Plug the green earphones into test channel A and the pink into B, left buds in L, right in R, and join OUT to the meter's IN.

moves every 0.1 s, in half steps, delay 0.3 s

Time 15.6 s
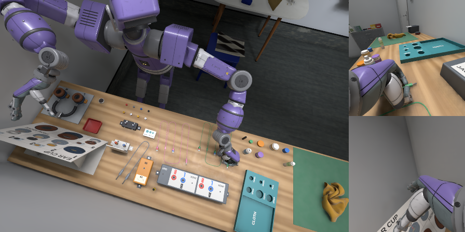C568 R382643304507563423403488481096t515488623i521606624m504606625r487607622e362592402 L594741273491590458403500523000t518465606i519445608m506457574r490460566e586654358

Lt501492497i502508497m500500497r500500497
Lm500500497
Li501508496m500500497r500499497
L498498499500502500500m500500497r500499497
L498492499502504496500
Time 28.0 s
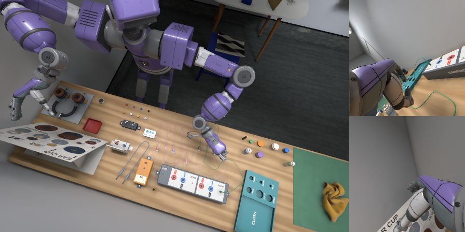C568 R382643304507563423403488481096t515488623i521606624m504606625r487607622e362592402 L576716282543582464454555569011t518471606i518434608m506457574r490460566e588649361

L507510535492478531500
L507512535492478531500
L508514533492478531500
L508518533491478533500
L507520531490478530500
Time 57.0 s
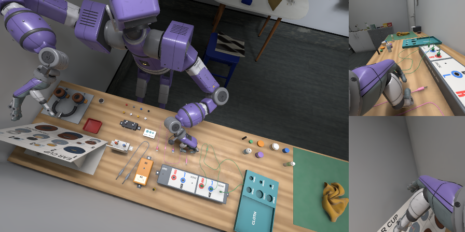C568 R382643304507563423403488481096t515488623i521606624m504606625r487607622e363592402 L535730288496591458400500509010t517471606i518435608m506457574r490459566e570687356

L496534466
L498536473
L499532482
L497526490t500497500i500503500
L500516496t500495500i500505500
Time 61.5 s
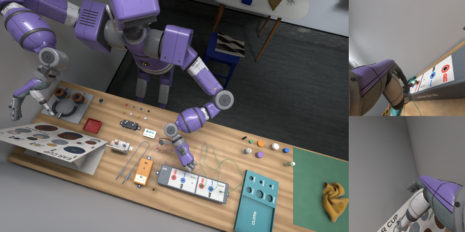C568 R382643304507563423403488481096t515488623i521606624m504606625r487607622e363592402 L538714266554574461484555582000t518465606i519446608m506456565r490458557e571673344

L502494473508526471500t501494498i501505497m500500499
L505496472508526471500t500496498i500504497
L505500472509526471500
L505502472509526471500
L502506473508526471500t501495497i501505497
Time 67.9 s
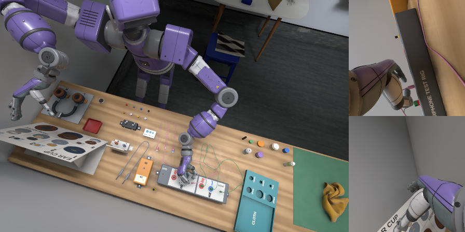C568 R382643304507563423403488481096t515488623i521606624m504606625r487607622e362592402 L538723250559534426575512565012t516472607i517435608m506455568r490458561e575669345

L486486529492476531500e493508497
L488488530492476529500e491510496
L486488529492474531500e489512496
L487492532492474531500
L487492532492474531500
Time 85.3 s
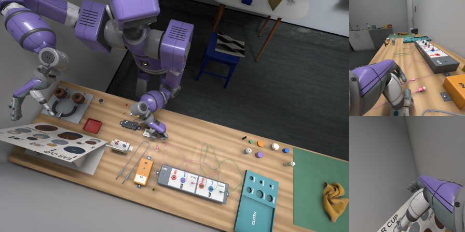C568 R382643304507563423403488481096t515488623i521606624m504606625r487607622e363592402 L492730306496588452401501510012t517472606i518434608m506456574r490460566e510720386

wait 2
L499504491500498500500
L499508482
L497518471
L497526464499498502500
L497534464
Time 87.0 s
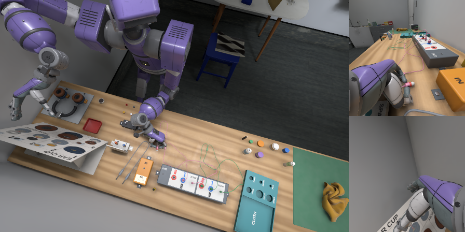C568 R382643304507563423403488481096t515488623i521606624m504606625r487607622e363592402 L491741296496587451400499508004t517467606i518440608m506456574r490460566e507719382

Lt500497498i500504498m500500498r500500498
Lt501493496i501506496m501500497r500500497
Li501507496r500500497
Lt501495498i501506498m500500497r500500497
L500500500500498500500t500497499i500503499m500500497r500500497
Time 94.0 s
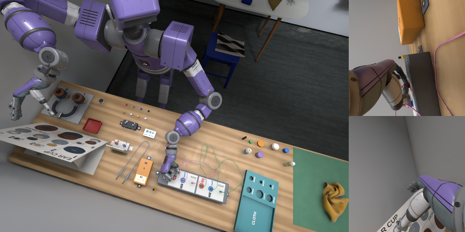C568 R382643304507563422403488481096t515488623i521606624m504606625r487607622e363592402 L517727253554547430576509565001t513465605i519444608m507455563r490457556e562693352

hold
hold
hold
L500506500t506483490i504517488m500500501
L500504500t505492497i502507494m500501505r500502504
L500502500t504503501i499495499m500500506r500503507
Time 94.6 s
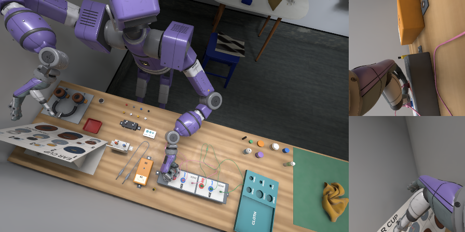C568 R382643304507563423403488481096t515488623i521606624m504606625r487607622e363592402 L517727253554547430576508565001t513465606i518444608m507455563r490457556e562692352

L499500502t504507501i499490500m500502508r500501506
L496498505t503508501i498489500m500501507r500501506e501494496
L495494507i499493500m500501504
L493488508t500502500i500499500m500500502
L492484510500498500500
L487472512500492506500t500499500
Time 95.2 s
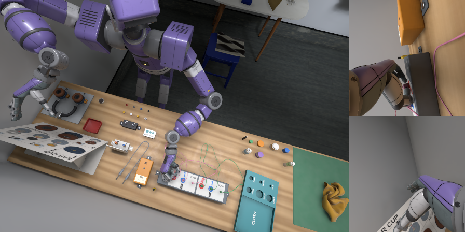C568 R382643304507563423403488481096t515488623i521606624m504606625r487607622e363592402 L516727253554548431576508565010t517471606i518435608m507457572r490459563e563692352

L479466515500484515500
L472466517499478523500
L470470516498474525500
L465472516498472527500
L462474513498472527500
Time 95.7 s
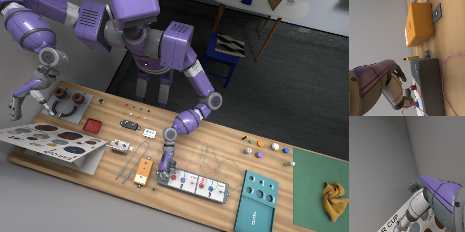C568 R383643304507563423403488481096t515488623i521606624m504606625r487607622e363592402 L513721256555550434572512569012t518472606i518434608m507457574r490460566e562692352

L459480511498472527500
L458484509498472527500
L458488509498472527500
L455490510497472529500e430524487
L456494508498472527500
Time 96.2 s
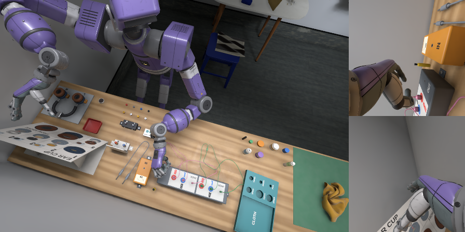C568 R382643304507563423403488481096t515488623i521606624m504606625r487607622e363592402 L504715260556563446549528583012t518472607i518434608m507457574r490460566e549701350

L455498505498472527500
L453498505498472527500
L453502505500472528500
L455504504500472528500
L455504504498472527500
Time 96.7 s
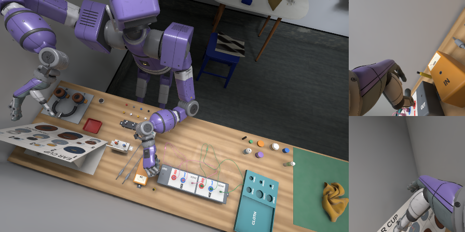C568 R383643304507563423403488481096t515488623i521606624m504606625r487607622e363592402 L493713263551575458519538591012t518472607i518434608m507457574r490460566e532707348

L455506504498474527500
L454508503498474527500
L454512503498472527500
L456514502498472527500
L456514502498472527500e447488498
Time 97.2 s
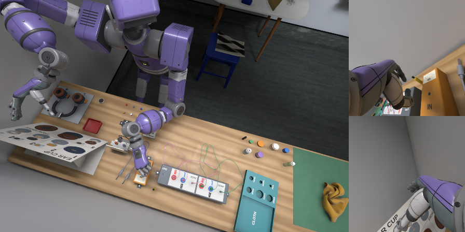C568 R382643304507563423403488481096t515488623i521606624m504606625r487607622e363592402 L481715264540586468487540591012t518472607i518434608m507457574r490460566e513709347

L456514502500474528500e457484489
L456516502500474528500e469480481
L456518502498472527500e477478476
L456520502498472527500e480476475
L458520502499472530500e481476477
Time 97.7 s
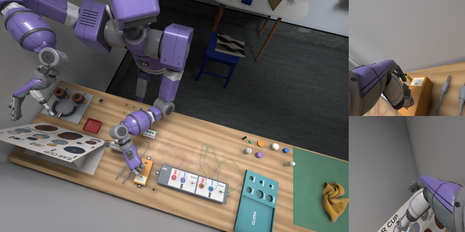C568 R382643304507563423403488481096t515488623i521606624m504606625r487607622e363592402 L469718265524594475456534583012t518472607i518434608m507457574r490460566e498706347

L458522502499472530500e480476479
L461522501500474528500e481478482
L462524502500474528500e483480484
L464520503498474527500e486480486
L469520502498474527500e488482487
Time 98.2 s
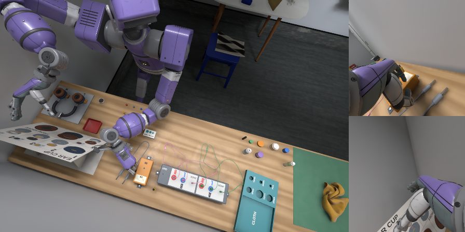C568 R382643304507563423403488481096t515488623i521606624m504606625r487607622e363592402 L457723266506597477430521568012t518472607i518434608m507457574r490460566e493700341

L476518501499476523500e491488490
L482514501500484517500e494492493
L487508501500492511500e498494495
Le502494494
L498502499
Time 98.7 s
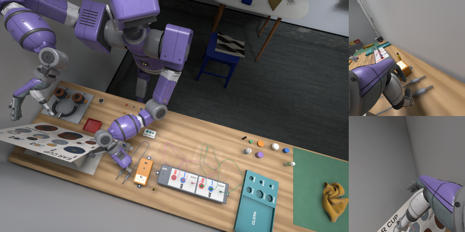C568 R382643304507563423403488481096t515488623i521606624m504606625r487607622e363592402 L448729266490596475413504550012t518472607i518434608m507457574r490460566e489696338

L500502500500500500500
hold
hold
hold
L496502494e500492489
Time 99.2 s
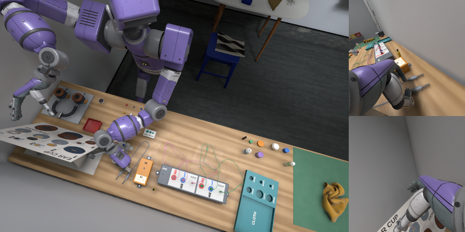C568 R382643304507563423403488481096t515488623i521606624m504606625r487607622e363592402 L446730266486596474411500547012t518472607i518434608m507457574r490460566e489695337

L492508488e497486486
L489520485e495482485
L486530486e492480488
L489536491500502500500e492482488
L490536494e495486491
L495532496e496492494
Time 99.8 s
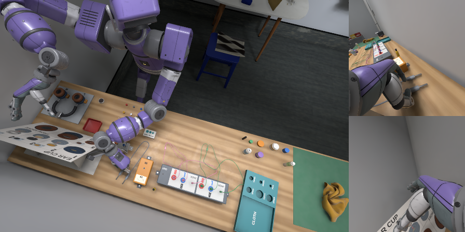C568 R382643304507563423403488481096t515488623i521606624m504606625r487607622e363592402 L445732264486596474411500546012t518472607i518434608m507457574r490460566e488692334

L497524497t500498500i500503500e495494496
L498514499t500496500i501505500e500494496
L498508499t500496500e500496494
Lt500497500i501505500
Lt500498500i500505500
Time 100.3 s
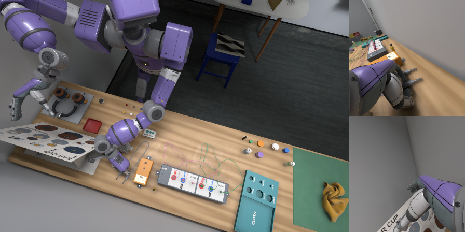C568 R382643304507563423403488481096t515488623i521606624m504606625r487607622e363592402 L443740262486596474412500547011t518472607i518435608m507457574r490460566e487689332

Lt500498500i500505500
Lt500501500i500501500
Lt500498498i500503498m500500499r500500499
Lt500495496i501505496m500500497r500500497
Lt501492496i502507496
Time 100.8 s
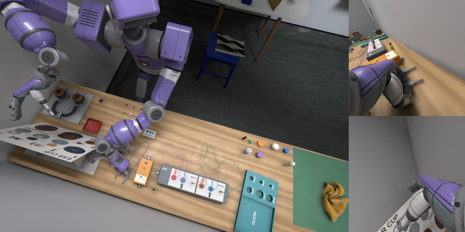C568 R382643304507563423403488481096t515488623i521606624m504606625r487607622e363592402 L443741262486596474412500547004t518468607i518442608m507457574r490460566e487688332

Lm500500497r500500497
Lt500493498i501508497m500500497r500500497
Lm500500497
Li501509496m500500497r500500497
Lt501493497m500500497r500499497
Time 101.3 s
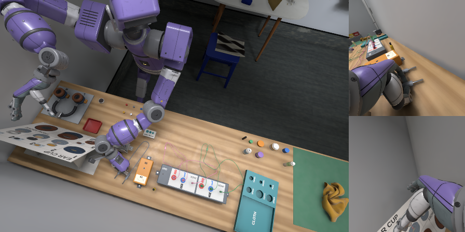C568 R382643304507563423403488481096t515488623i521606624m504606625r487607622e363592402 L443742262486596474412500547002t518466605i519442607m507457571r490460563e487689332

Lt501492496i502509495m500500497
L503494499t502491495m500500497r500499498
L505488498503504499500t501491495m500499498r500499498e511494489
L509476495509512495500i501510495m500499498e521486480
L512466492515520491500e523480475
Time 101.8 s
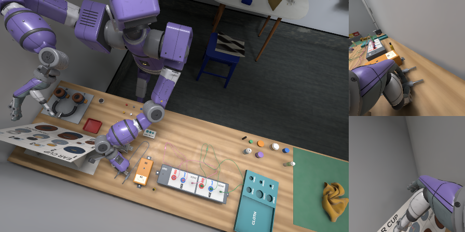C568 R382643304507563423403488481096t515488623i521606624m504606625r487607622e363592402 L443741262486596474412500547001t517466606i519443608m507457566r490459558e487688332

L516458492518526488500t501491496m500499499r500498499e524478473
L517452490520530487500
L518448488520532482500
L518450488519530480500
L520452489515528478500
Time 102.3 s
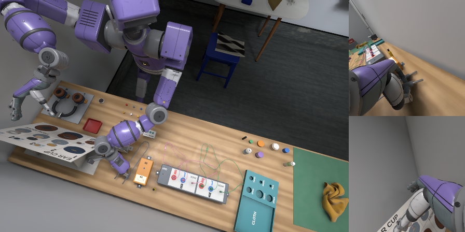C568 R382643304507563423403488481096t515488623i521606624m504606625r487607622e362592402 L445735261489598484418500558002t518466606i518443608m507455563r490458556e492685327

L522452487514528476500
L525454491512528475500
L529454492511528472500
L530458495508528471500
L535458495506526470500
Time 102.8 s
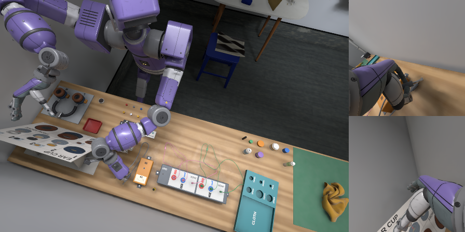C568 R382643304507563423403488481096t515488623i521606624m504606625r487607622e362592402 L451723259505600500436503577002t518466606i518443608m507455563r490456555e495678322

L538464498504526469500
L542468502504524469500
L543474505502524468500
L547478506502524468500e546488488
L548486509500524468500e549488490
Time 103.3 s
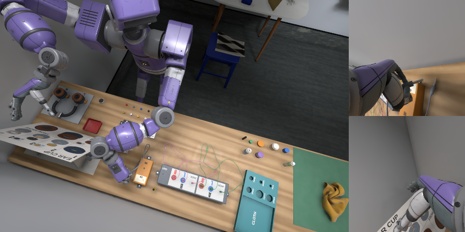C568 R382643304507563423403488481096t515488623i521606624m504606625r487607622e362592402 L460711258531595503459511591002t518466606i518443608m507455563r490456555e500672318

L550490509500524468500
L549496511500524468500
L551498512501524466500
L552502510500522468500
L553504508500522468500
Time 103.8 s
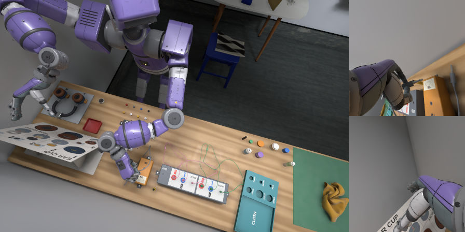C568 R382643304508563423403488481096t515488623i521606624m504606625r487607622e362592402 L473706259556583494484519597002t518466606i518443608m507455563r490456555e512670315

L551508508500522468500
L550510505500524468500
L551510501500524468500
L553510498500524468500
L546512493500522468500
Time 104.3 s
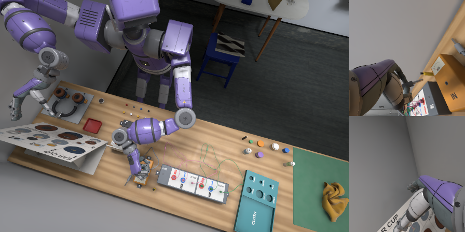C568 R382643304508563423403488481096t515488623i521606624m504606625r487607622e362592402 L487706261575563479510520598002t518466606i518443608m507455563r490456555e525670316

L541512489498522467500
L531514487499522470500
L523514486500520474500
L515516491501514481500
L506514496499508491500
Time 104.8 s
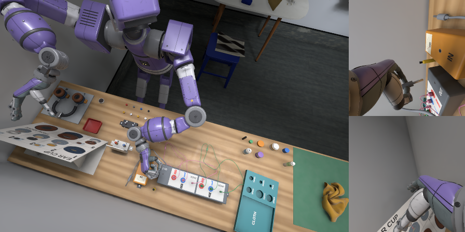C568 R382643304508563423403488481096t515488623i521606624m504606625r487607622e362592402 L500708259584539462535513593002t518466606i518443608m507455563r490456555e537668318

hold
L500504500500500500500t501490495i502511494
hold
hold
hold
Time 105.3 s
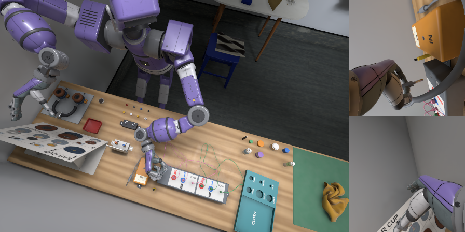C568 R382643304507563423403488481096t515488623i521606624m504606625r487607622e362592402 L503711257584528453547508588002t518466606i518443608m507455563r490456555e540668319

L500514500t501489495
L501528503498500499500
L501530503
L501522503
L500514500
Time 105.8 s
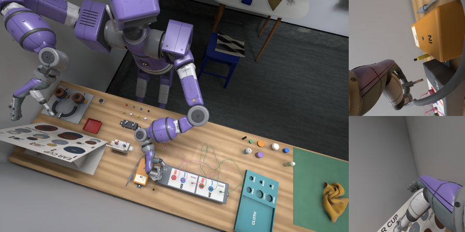C568 R382643304507563423403488481096t515488623i521606624m504606625r487607622e363592402 L503711257584528454546508588002t518466606i518443608m507455563r490456555e540669319

L500514500
L500512500
L502510501
hold
L500502500
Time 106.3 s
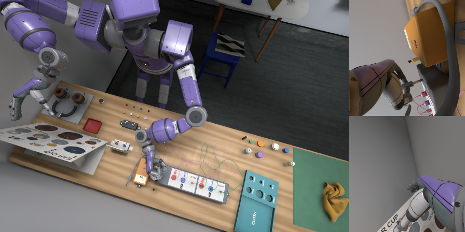C568 R382643304507563423403488481096t515488623i521606624m504606625r487607622e363592402 L503717258584527453546508588002t518466606i518443608m507455563r490456555e539672320

hold
hold
L501506503497500503500t502483491i504517490r500501501
L501512503492500503500t503478486i505521485
L501518503
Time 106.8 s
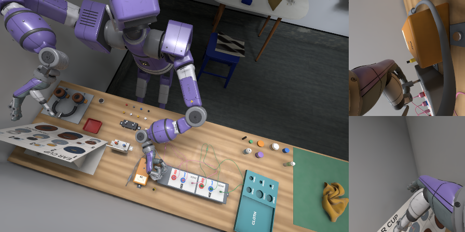C568 R382643304507563423403488481096t515488623i521606624m504606625r487607622e363592402 L503718258584527453546508588002t518466606i518443608m507455563r490456555e538672320

L501522503t503478486i505521485
L501526503
L502528501
L501526503
L501526503502502501500
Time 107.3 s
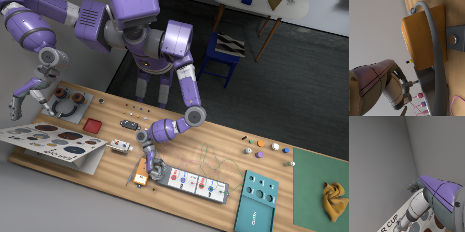C568 R382643304507563423403488481096t515488623i521606624m504606625r487607622e362592402 L503720258584527452546513588001t517465606i518443608m507455563r490457556e538674321

L503528503e494506500
L503526503
L501522503501500498500
L500522504
hold
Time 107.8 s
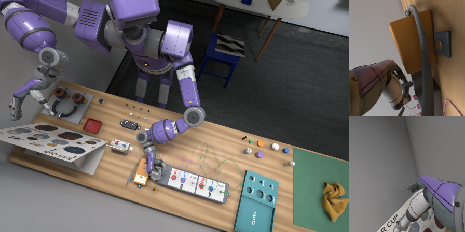C568 R382644304507563423403488481096t515488623i521606624m504606625r487607622e363592402 L503724257583527452546513588001t515464606i518443608m507455563r490457556e537676321

hold
L502514505
L503510503
hold
hold
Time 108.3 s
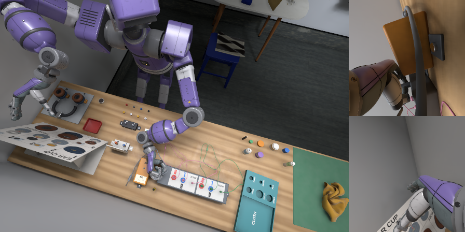C568 R382643304507563423403488481096t515488623i521606624m504606625r487607622e363592402 L503725257583527452546514588000t513464605i518443608m507455563r490457556e536676321

L500506504
L500502504t506485492i504516490m500501502r500500502
L500502504t504497498i501502496m500501506r500501505
L500500504t503506501i499492499m500502508r500500507
L498498506t503508501i499491499m500501508r500501506
L493494506t502509502i499492500m499500506r500501505
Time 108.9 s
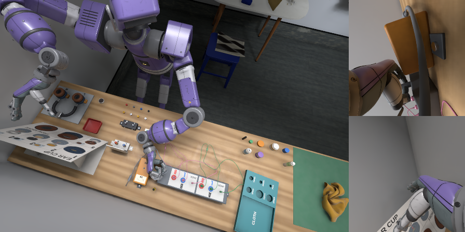C568 R382644304507563423403488481096t515488623i521606624m504606625r487607622e363592402 L503725257583527452546513588000t514464606i518443608m507455563r490457557e537676321

L489490506t500504501i499496501r500502503
L486486507501498503500t500501500i500500501
L482480508503494508500
L477474510506488517500t499503500i500498500
L475474509507482525500t499509500i499492499
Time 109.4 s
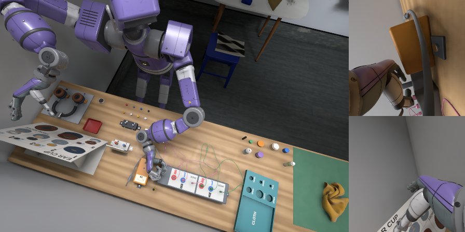C568 R382643304507563423403488481096t515488623i521606624m504606625r487607622e363592402 L502724259584527452546513588014t518473607i517432607m506457574r490459566e536676321

L475474509508478529500t498513503i498487503
L475472507509476532500t497516510i498484511
L474472507509476532500t498515515i499484517e478490491
L473472504506474533500t502517513i500483512
L471472501504474532500
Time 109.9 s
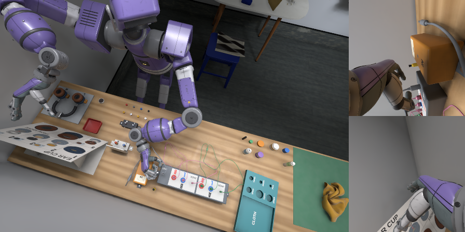C568 R382643304507563423403488481096t515488623i521606624m504606625r487607622e363592402 L497718261583543464533515593025t517481608i516425609m506457574r490460566e533675320

L471478501502476531500t501507503
L471476501502476533500t500503501
L470478501500476532500t499501500
L468480498498474532500t499501500
L467484495499474530500
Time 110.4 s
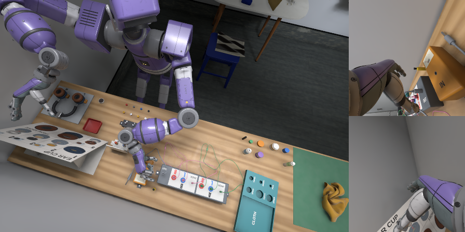C568 R382643304507563423403488481096t515488623i521606624m504606625r487607622e363592402 L489712263573567484508516598058t517502624i515403625m506457574r490460566e527673318

L465486495496474531500t499500500
L464490494494474530500
L464496494492474529500
L464500494492476529500
L464502494491474529500e471504501
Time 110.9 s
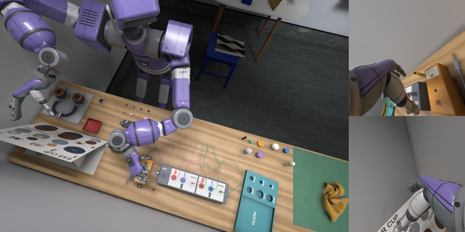C568 R382643304507563423403488481096t515488623i521606624m504606625r487607622e363592402 L480708263553585497481515597060t516504625i515403625m506457574r490460566e520674317

L464506494491474529500
L464510494489472528500
L465514497489472528500
L467518497487472527500
L467520497486472524500
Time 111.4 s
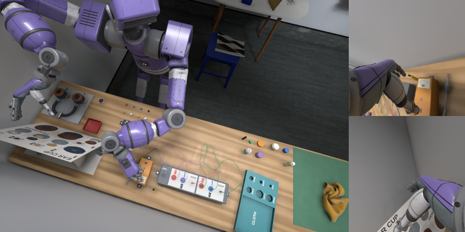C568 R382644304507563423403488481096t515488623i521606624m504606625r487607622e363592402 L470708262530595501455513588059t515503625i515403625m506457574r490460566e511675318

L466522499486472524500
L467524502484470524500
L469524502483470521500
L470526505483470521500
L473524504484470519500
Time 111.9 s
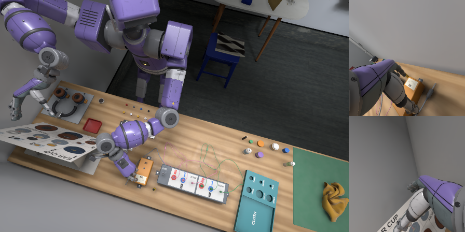C568 R383643304507563423403488481096t515488623i521606624m504606625r487607622e363592402 L461712261509599495434510575059t515503625i515403625m506457574r490460566e503680321

L474526507482468519500
L474524507482468517500
L477522508483470515500e475508514
L483518506484474513500
L488512504488482508500
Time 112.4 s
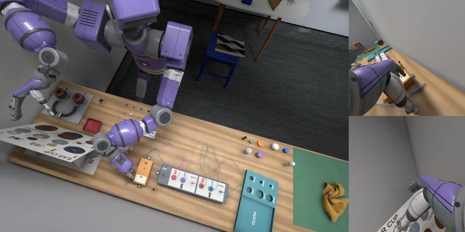C568 R382643304507563423403488481096t515488623i521606624m504606625r487607622e363592402 L452719261493598479414504550059t515503625i515403625m506457574r490460566e496684325

L490508503494490504500
L496506500
hold
hold
L499500502
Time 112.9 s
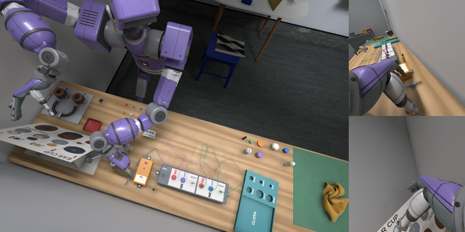C568 R382643304507563423403488481096t515488623i521606624m504606625r487607622e363592402 L448723262489593466405500532059t515503625i515403625m506457574r490460566e491686328

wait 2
L498504495
L497510492e498492495
L499522491e502492494
L501532492499502502500e503498497
L504538495
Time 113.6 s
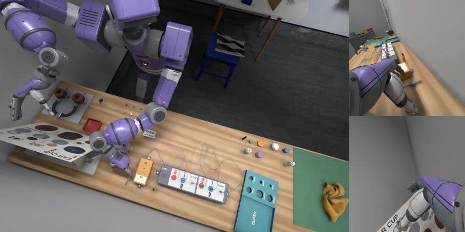C568 R382643304507563423403488481096t515488623i521606624m504606625r487607622e363592402 L447724262489593466405500532059t515503625i515403625m506457574r490460566e490686328

L505538498
L504534500
L503526499
L502518501
L500510500500502500500t500498500i500503501
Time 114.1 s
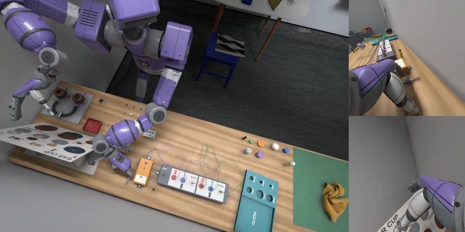C568 R382643304507563423403488481096t515488623i521606624m504606625r487607622e362592402 L448732260488593466405500533059t515503625i515403625m506457574r490460566e490686328

Lt500496501i500506501
L500500500500502500500t500499500i500504500
L503500499500502500500t500496500i500504500
L503502499500502500500t500485501i500514501m500500497r500500498
L503504499500502500500t500498500i500502500m501500500r500499500
